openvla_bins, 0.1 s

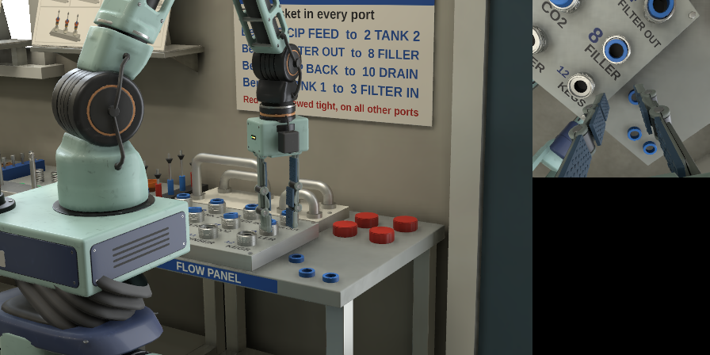R 23 72 1604, 2 97 23, 89 -12 44, 39. Base. Camera 527, -2 -97 -24

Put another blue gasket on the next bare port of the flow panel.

135 135 127 128 127 130 72 128 128 128
